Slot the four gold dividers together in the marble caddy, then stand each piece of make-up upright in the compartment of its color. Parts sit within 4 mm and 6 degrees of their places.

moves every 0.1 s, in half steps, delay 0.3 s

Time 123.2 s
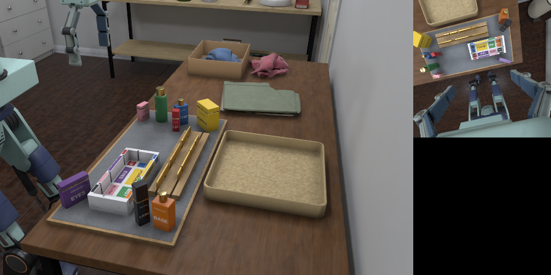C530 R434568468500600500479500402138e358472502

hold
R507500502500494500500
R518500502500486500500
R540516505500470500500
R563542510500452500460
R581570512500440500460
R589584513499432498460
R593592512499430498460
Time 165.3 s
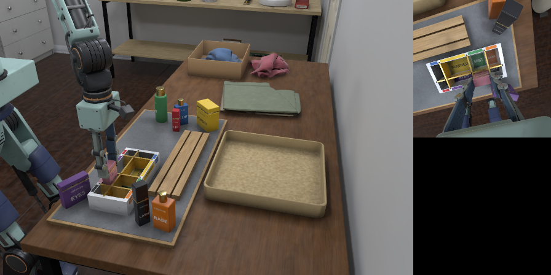C530 R442631443500600500475500403042e402497488

Re503504497
hold
hold
R500504500502500499510
R500504500502500499509
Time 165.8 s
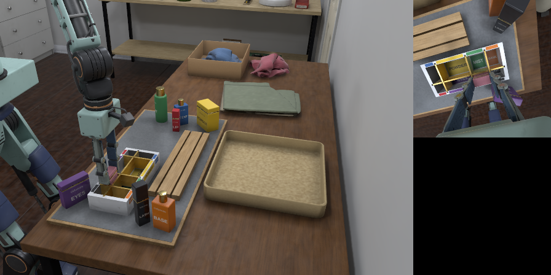C530 R442635443500600500475500403042e403498486

hold
hold
R500492500
R500480500
R507462495498502501500
R514444486
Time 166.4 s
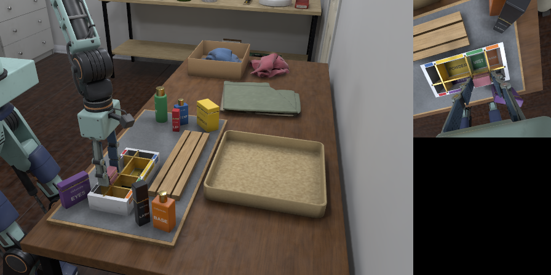C530 R442635443500600500475501403051e403499486

R531434474500504500500
R554432453500508500500
R572444439500512500500
R583462430500514500500
R588478424500514500500
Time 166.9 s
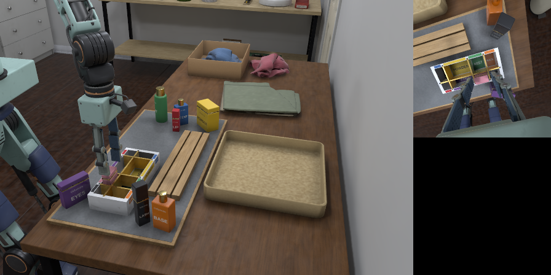C530 R445624440501600500473500404051e400495488

R586490425500512500500e551584452
R581498429500512500500
R570508441499510498500
R550516457499508498500
R529522475
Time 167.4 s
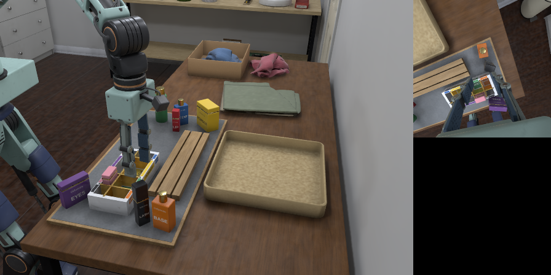C530 R467614421499600500462500408051e410510479

R513518489499502496500
hold
R502500499
hold
R500502500500500500500
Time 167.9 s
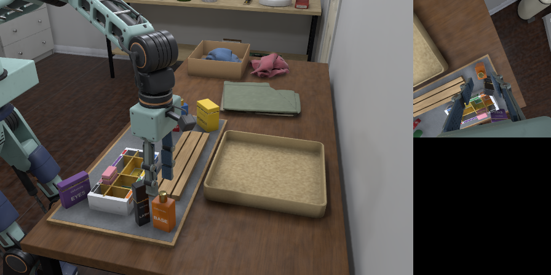C530 R479618412499600500456500410051e416527469

R501520502
R503556503500498500500
R506574504500496500500
R503562501
R500538500
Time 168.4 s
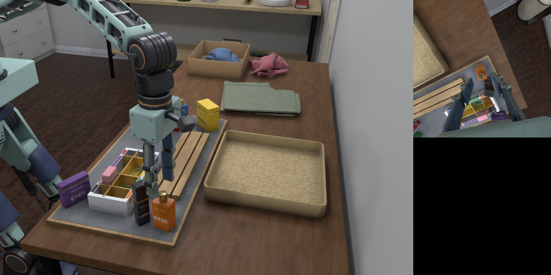C530 R479619412500600500456500410051e416527469

R498524501
R500514500500500500475
hold
hold
R500500500
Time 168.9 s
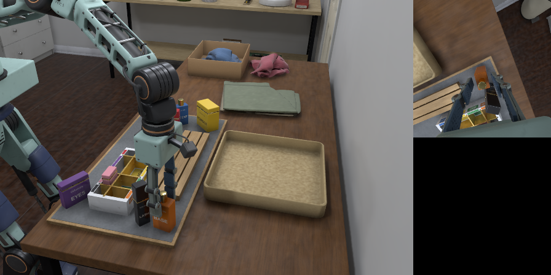C530 R479633412500600500458500409051e418533468

hold
hold
R500494500500500500495
R500482500
R500458500
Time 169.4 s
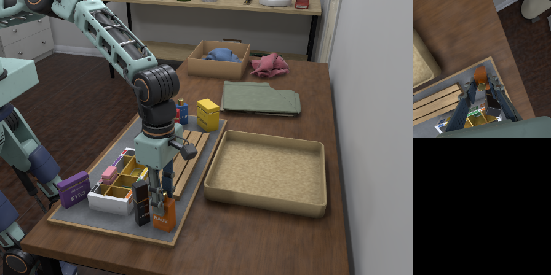C530 R479634412500600500458500409030e418534468

R500432500
R498406501
R498390501
R482390509500496500500
R454408525501492502500e470416540
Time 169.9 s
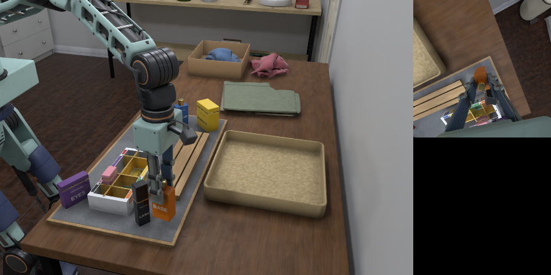C530 R479623412500600500458500409030e417529469

R427440541501488502500
R409474554500484500500
R403514556501484502500
R411546553501484502500
R434570540501488504500
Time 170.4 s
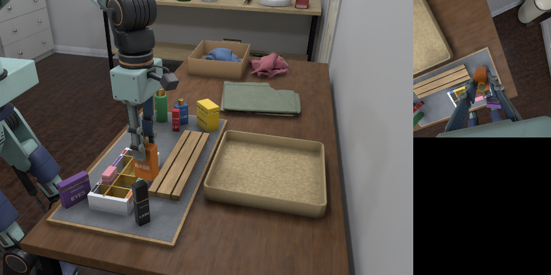C530 R468600418501600500464500407030e409509477

R459580523501494504500
R481570511501498502500
R493550505
R498526501
R500510500
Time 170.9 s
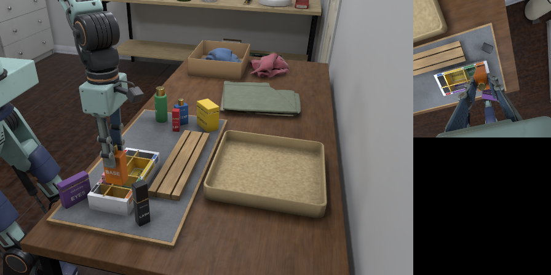C530 R450615429500600500474500403030e400496484

hold
hold
R500504500
R500512500499498498500
R500520500
R498526501
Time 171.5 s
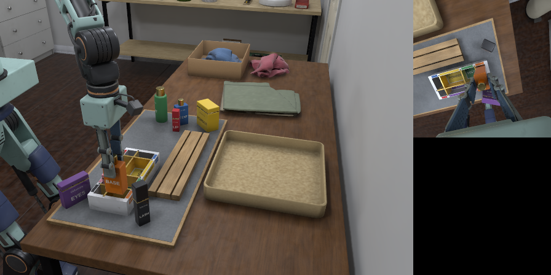C530 R449620429500600500474500403030e402499483

R500530500
R500528500
R500524500
R500522500
R500516500e511510500
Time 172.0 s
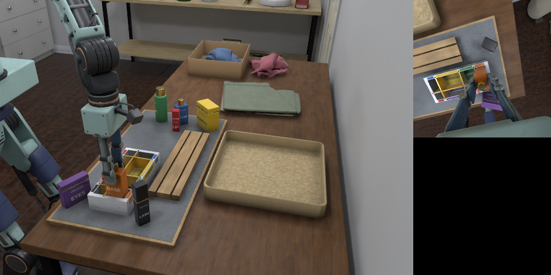C530 R449626429501600500475500403030e404501481

R500512500
hold
hold
R500500500
hold
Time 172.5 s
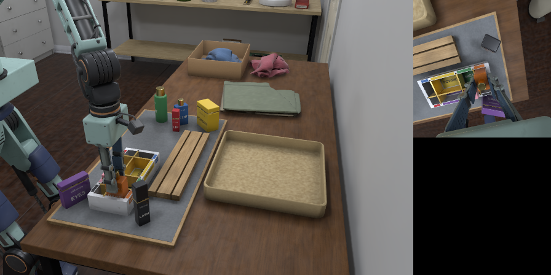C530 R449632429501600500475500403030e406504481

hold
hold
R500500500500500500510
R500500500500500500509
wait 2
R500496500
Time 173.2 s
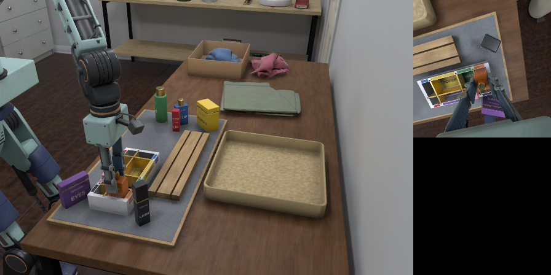C530 R449632429501600500475500403031e406504481

R500486500
R501466497500498500500
R505438496500494500500
R513422489500480500500
R528426477500454500500
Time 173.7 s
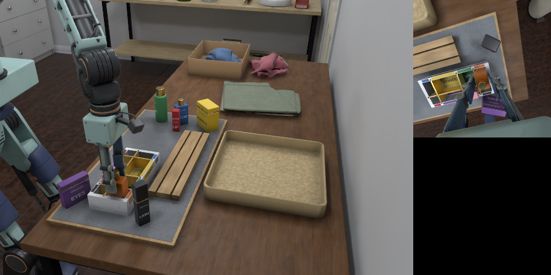C530 R449630429501600500475500403040e406503481

R542442464501432502503
R550462455501422502500
R549482457500424500500
R544496461500430500500
R532508472500444500500
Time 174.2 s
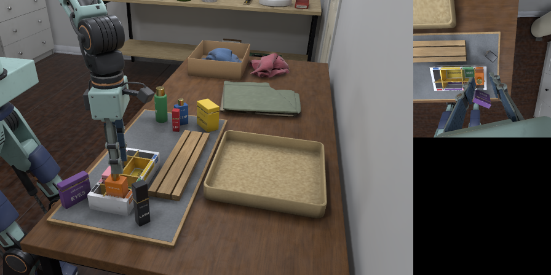C530 R455613424501600500506500400042e401499479

R521520482499466498500
R510520492499484498500
R504512499
hold
hold
